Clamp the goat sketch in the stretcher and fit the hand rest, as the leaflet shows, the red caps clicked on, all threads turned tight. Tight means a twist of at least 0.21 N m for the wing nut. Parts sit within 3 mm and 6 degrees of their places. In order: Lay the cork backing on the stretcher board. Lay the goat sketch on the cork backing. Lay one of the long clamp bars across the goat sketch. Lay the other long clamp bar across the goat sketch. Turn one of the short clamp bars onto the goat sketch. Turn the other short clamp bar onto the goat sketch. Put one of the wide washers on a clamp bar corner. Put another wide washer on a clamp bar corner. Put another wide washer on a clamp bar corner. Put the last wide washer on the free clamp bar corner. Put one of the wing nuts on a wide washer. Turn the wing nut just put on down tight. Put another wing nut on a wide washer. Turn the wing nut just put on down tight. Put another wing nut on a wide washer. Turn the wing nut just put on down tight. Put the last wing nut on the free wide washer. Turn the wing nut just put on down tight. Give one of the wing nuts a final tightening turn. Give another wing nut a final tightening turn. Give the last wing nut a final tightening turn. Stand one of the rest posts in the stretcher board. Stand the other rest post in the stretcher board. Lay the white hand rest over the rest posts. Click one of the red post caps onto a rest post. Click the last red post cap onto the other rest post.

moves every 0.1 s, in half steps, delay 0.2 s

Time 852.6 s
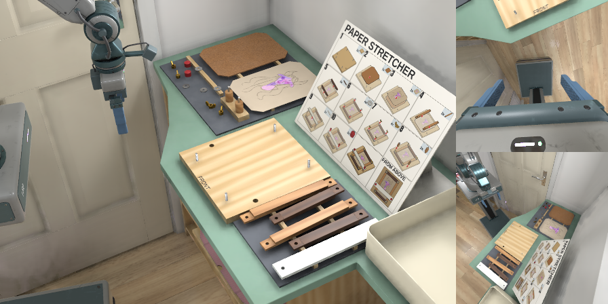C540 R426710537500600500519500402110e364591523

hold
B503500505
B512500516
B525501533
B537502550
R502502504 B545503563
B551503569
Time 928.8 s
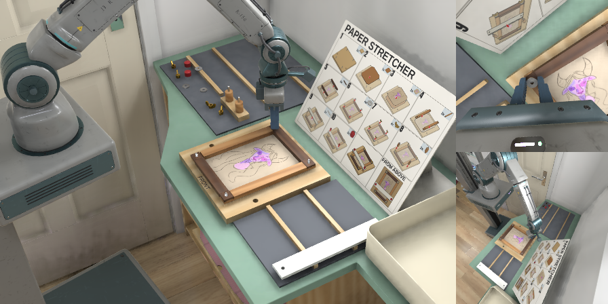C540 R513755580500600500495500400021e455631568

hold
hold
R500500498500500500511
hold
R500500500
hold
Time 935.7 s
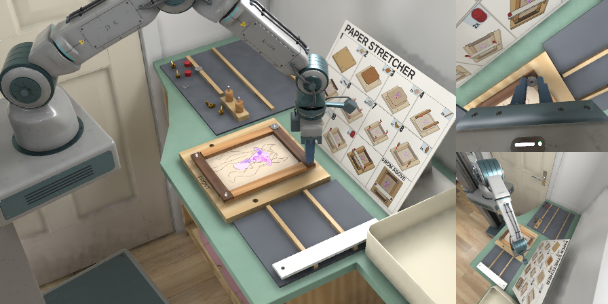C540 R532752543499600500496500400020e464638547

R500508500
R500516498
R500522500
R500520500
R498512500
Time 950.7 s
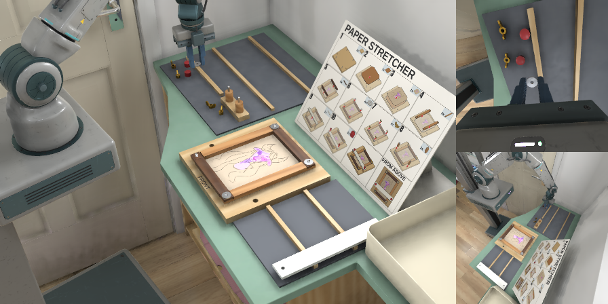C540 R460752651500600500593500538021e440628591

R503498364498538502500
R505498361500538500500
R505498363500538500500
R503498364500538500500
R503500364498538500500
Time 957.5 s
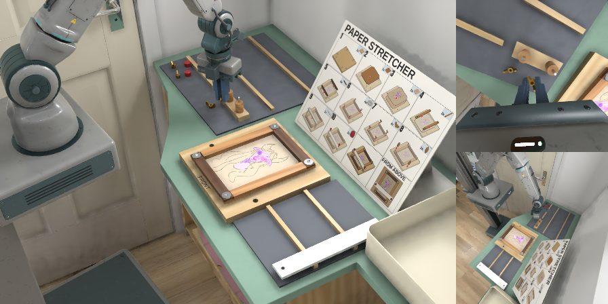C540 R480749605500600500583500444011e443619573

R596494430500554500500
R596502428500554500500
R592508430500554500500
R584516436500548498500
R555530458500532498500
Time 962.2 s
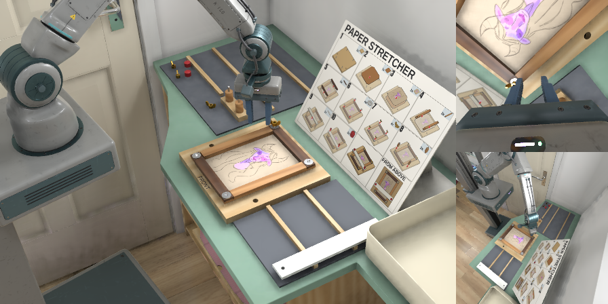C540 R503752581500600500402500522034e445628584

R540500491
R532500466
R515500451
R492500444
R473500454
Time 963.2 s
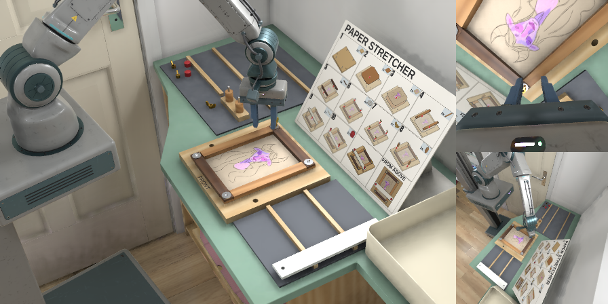C540 R506752575500600500402500521035e447628581

R525500546
R538500528
R540500499
R534500474
R519500455
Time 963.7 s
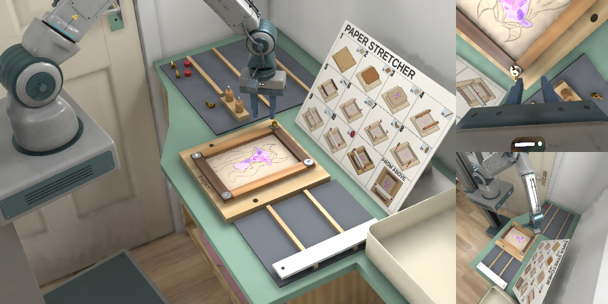C540 R507753586500600500402500522034e446631587

R498500444
R479500449
R464500468
R460500497
R463500522
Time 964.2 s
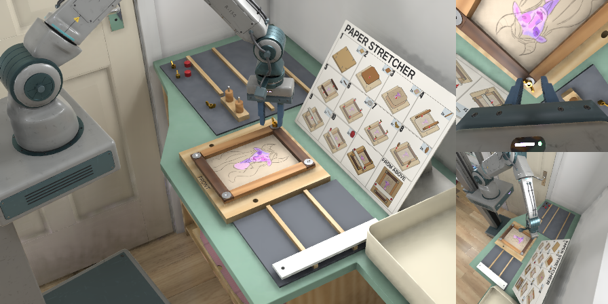C540 R510753577500600500402500521034e449631582

R477500544
R498500556
R519500551
R536502536
R541500507
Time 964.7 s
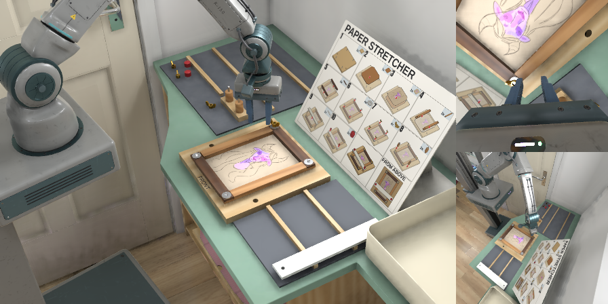C540 R504753582500600500402500522034e445629585

R539500481
R525500460
R504500446
R481500447
R465500460
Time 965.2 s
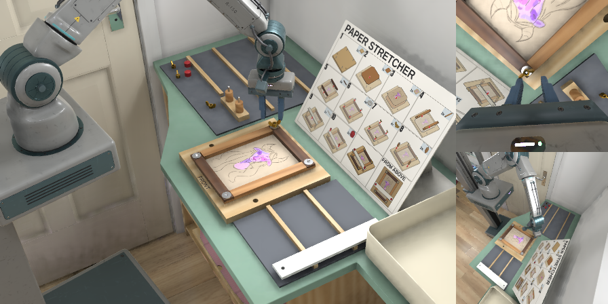C540 R512753583500600500402500521034e449633585

R459500489
R461502515
R474500536
R495500550
R509500544
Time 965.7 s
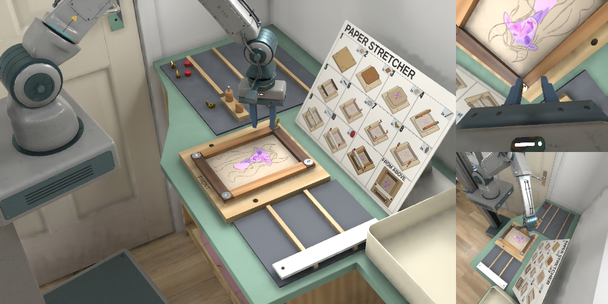C540 R505753576500600500402500522035e447628582

R508500528
R503500510
hold
hold
R500490500
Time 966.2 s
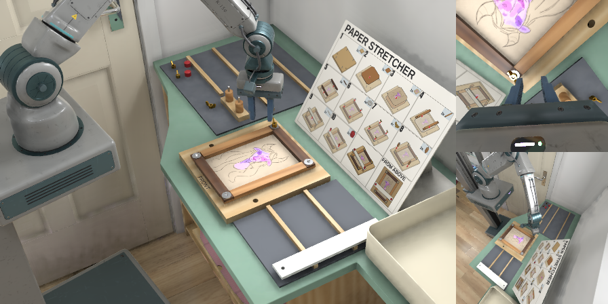C540 R505753584500600500402500522034e445630586

R498478502500498500500
R485464513500486500500
R468460528500466500490
R438470556500436500500
R411486578500410500500
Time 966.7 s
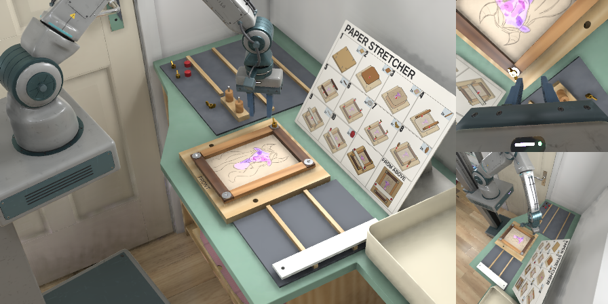C540 R504749585500600500402500518034e443627586

R398496591500396500500
R396502591500394500500
R401520587500400500500
R413538578500412502500
R447554548498444502500
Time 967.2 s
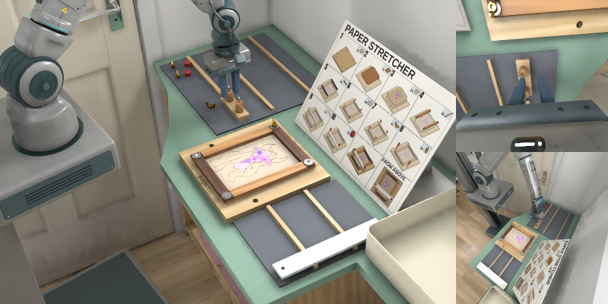C540 R482745604501600500417501444024e431617588

R479558517
R498540500500498500500
hold
R500500500
R500500500
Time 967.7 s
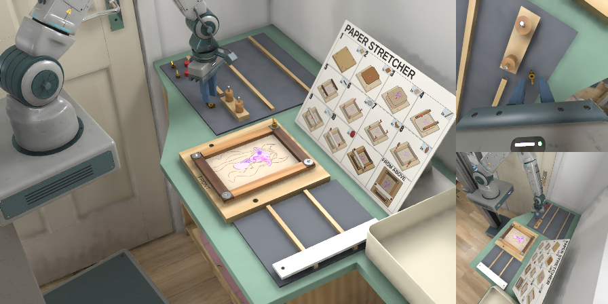C540 R470757615500600499448499415024e431622594

R500504500
R500514500
R500526498
R500530500
R500528500
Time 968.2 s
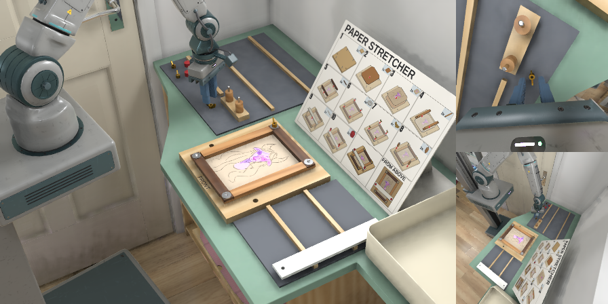C540 R470758615500600500447500415024e432623594

R500516500
R500506500
hold
R498500500500500500476
R500500500
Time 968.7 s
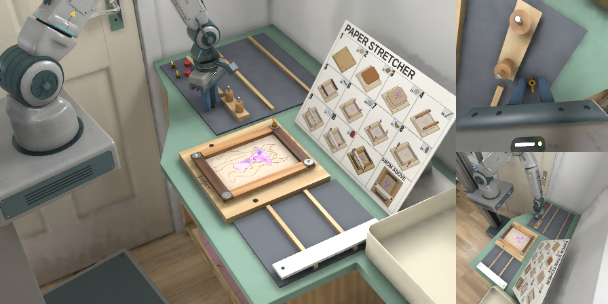C540 R470763615500600500447500415024e434626596

hold
hold
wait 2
R500488500
R500472500
R500448500
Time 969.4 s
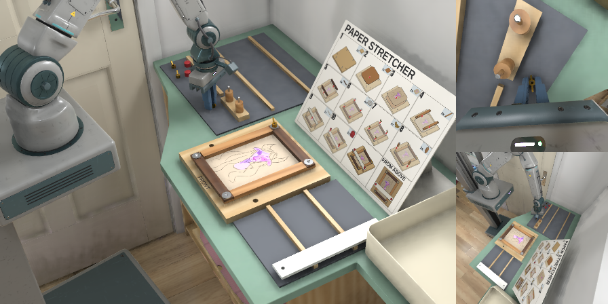C540 R470764615500600500447500415012e434626596

R504432494500498500500
R526426468500488500500
R550432439500478502500
R573456415500470502500e537478421
R584480404500464500500
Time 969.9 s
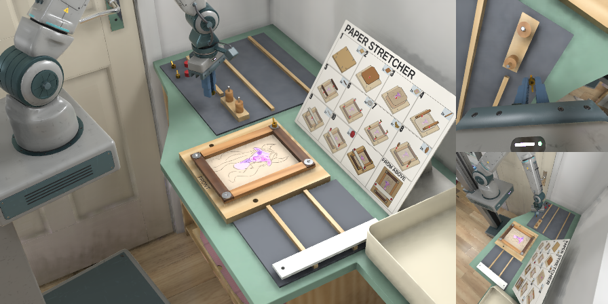C540 R470752614500600500449500414012e429617590

R588496400500462500500
R586500398500462500500
R586500398500462500500
R586500398500462500500
R588500398500462498500
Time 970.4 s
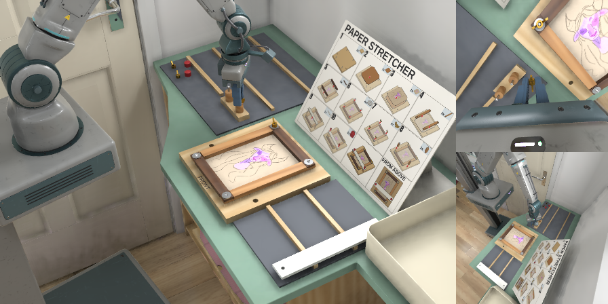C540 R492744589500600500479500402012e441616571

R588500398500462498500
R586500398500462500500
R586502400500462500500
R586506402500462500500
R578514407500466500500
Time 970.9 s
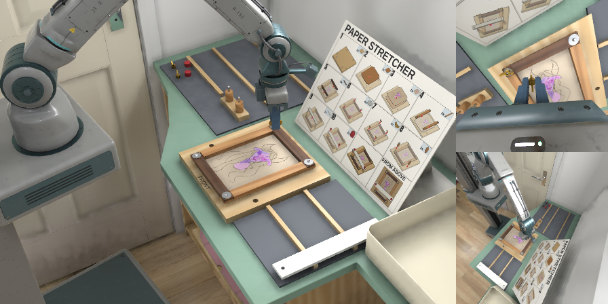C540 R515744562500600500514500401012e454623552

R554530436500476498500
R528542468500488498500
R509530491
hold
hold
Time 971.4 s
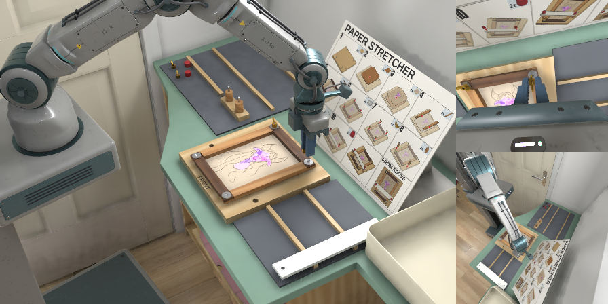C540 R531750543500600500538500407012e463636539

hold
hold
hold
R498506502500498500500
R498512502
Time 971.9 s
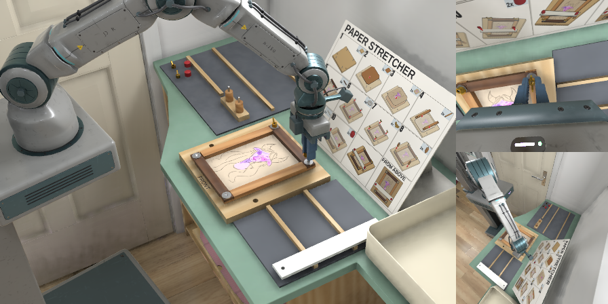C540 R532751543500600500538500407012e463637539

R498518502
R500516500500504500500
R500510500500524500500
R500506500500548500500
R500504500500576500500
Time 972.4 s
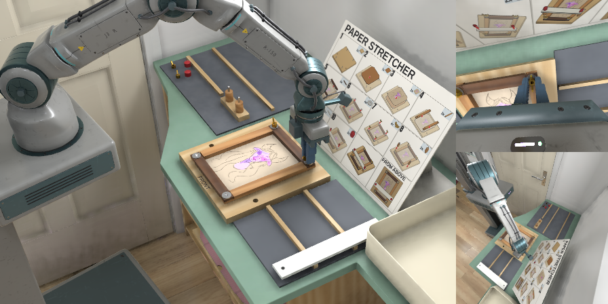C540 R532755543500600500536500407012e464639539

R500504500500598500500
R500504502500610500500
R500504502500614500500
R500504502500614500500
R500504500500614500500
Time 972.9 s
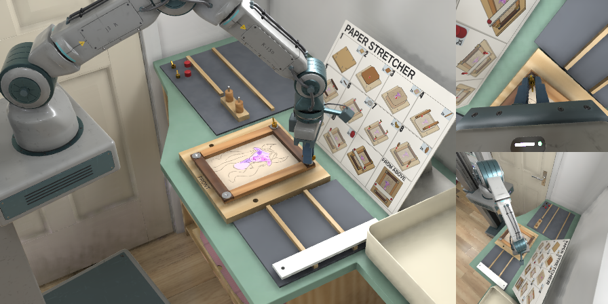C540 R532755544500600500470500405012e464639546

R500504500500614500500
R500504500500612500500
R500502500500600500500
R500502500500582500500
R500502500500550500500
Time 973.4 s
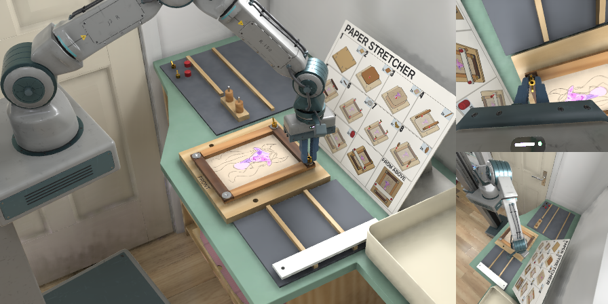C540 R532755544500600500401500483012e464641556

hold
R500502500500504500500
hold
R500502500500500500522
hold
R500502500
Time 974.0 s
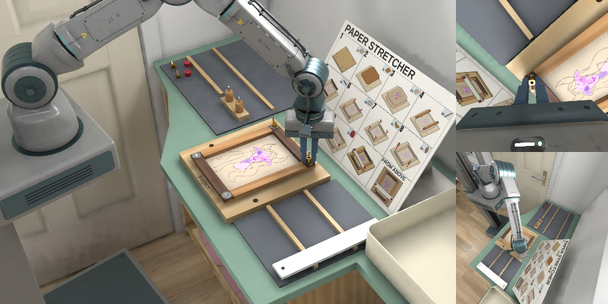C540 R532755544500600500401500513012e464642560

hold
R500498500
R498490500
R494480496
R483482479
R474492464
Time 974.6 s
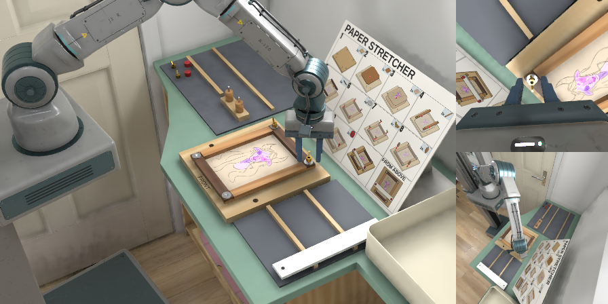C540 R532754544500600500401500513034e464642560

R464500472
R460502497
R466500526
R477500546
R500500554
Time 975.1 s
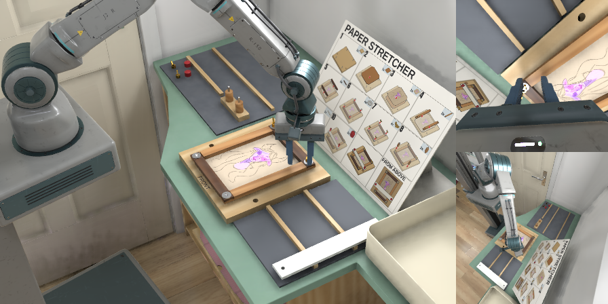C540 R525752539501600500401501513034e461636558

R519500553
R534500534
R541500507
R537502478
R525502456
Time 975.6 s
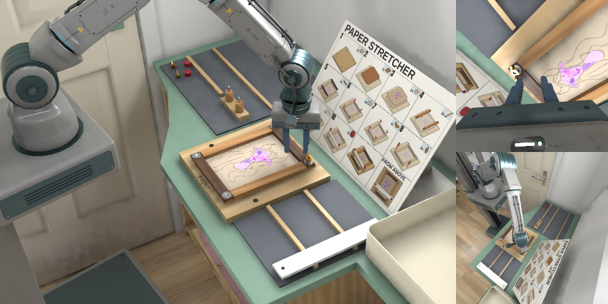C540 R526752550500600500401500513033e460637564

R500500446
R482500445
R465500462
R457500489
R463500522
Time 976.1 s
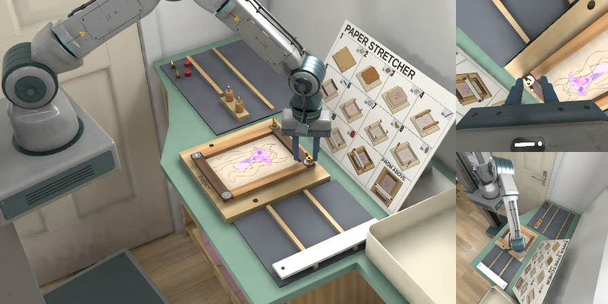C540 R529752541500600501401500512034e463639558

R475500544
R496500556
R518500555
R533502538
R541500509
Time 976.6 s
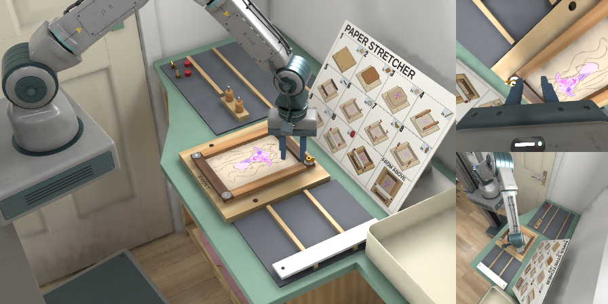C540 R522752543500600500401500513034e460634562

R537500480
R527500458
R504502446
R484500445
R465500462
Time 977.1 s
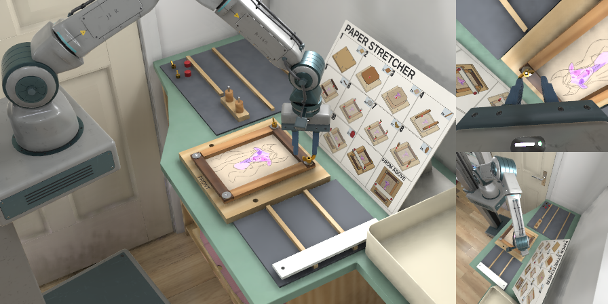C540 R530753546500600500401500513034e463640562

R459498489
R463500518
R473500542
R494502557
R516500555
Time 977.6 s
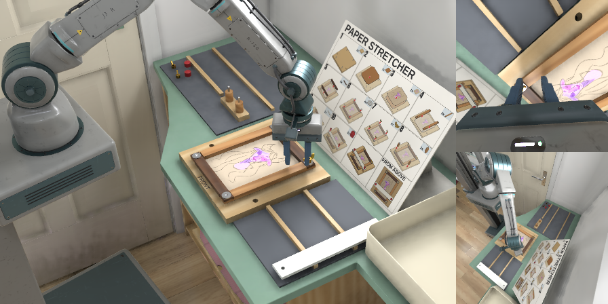C540 R524753540501600500401501513034e461635559

R533502540
R541500513
R537500482
R527500460
R504500446
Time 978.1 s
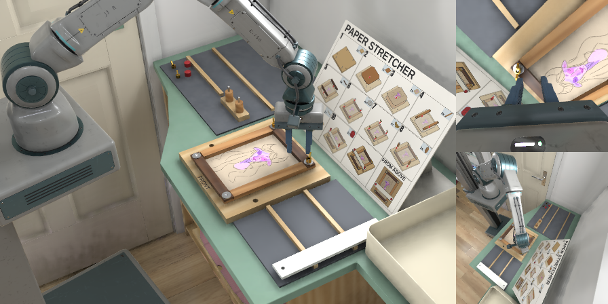C540 R527753550500600500401500513033e461638564

R486500445
R469500460
R459500483
R461502515
R470502538
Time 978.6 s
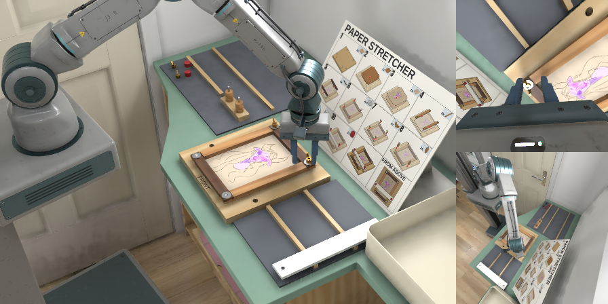C540 R528753539500600500401500513034e463638558

R493500553
R515498549
R516500535
hold
hold
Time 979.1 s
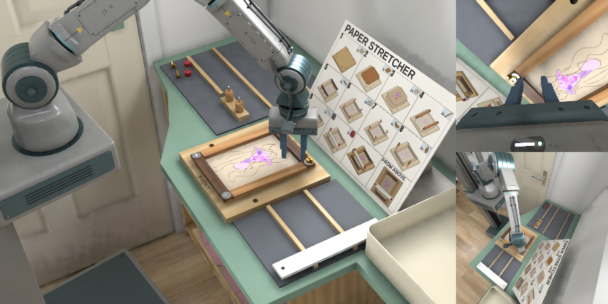C540 R523753546500600500401500513034e460636563

R500500498500500500500
R500498500
R500490500
R498478502
R491466513500490500500
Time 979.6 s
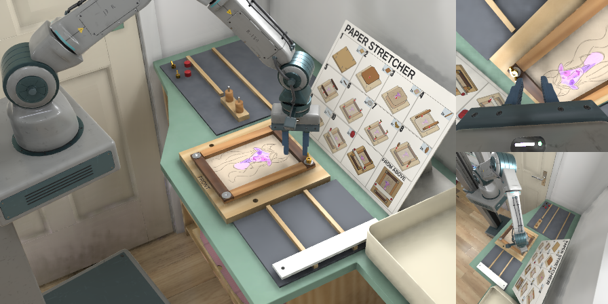C540 R524753549500600500401500513034e460636564

R478460529500478500500
R456470561500456500500
R435484586500438500500
R424496601500426500500
R425498603500424500500e459460521
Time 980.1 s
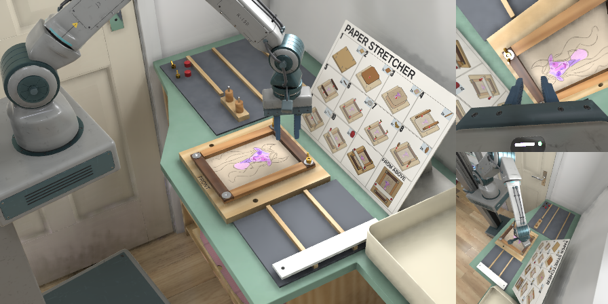C540 R518745557500600500400500491034e454629566

R424500601500424502500
R424500601500426502500
R423500603500426502500
R423500603500424500500
R424500601500424500500
